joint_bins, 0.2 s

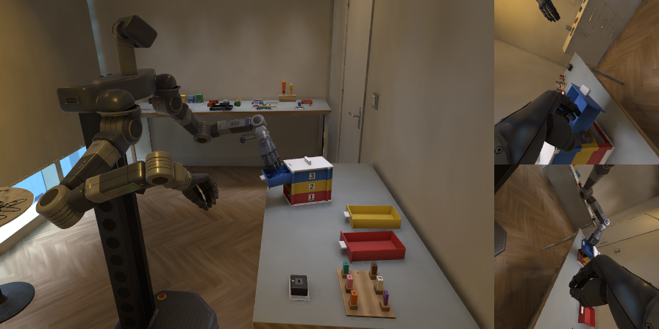R joints 101 61 -77 108 110 -86 -94, 359 -308 1093, 42 13 -90, -4 99 13, 0, tips 15 42 124, 21 51 126, 5 50 125, -12 51 122, -28 53 109. L joints 63 50 -69 79 89 -74 -96, 532 251 988, 41 -10 -91, -1 99 -11, 28, tips 15 -25 125, 21 -69 125, 4 -68 125, -13 -69 122, -28 -71 110. Torso joints 689. Base. Camera 612 -1179 1570, -13 92 -36, 99 12 -4

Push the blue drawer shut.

128 128 128 128 128 128 128 0 128 128 128 128 128 128 128 128 128 128 128 128 128 128 128 129 132 131 135 129 124 136 75 128 128 128 128 128 128 128 128 128 128 128 128 128 128 128 128 128 128 128
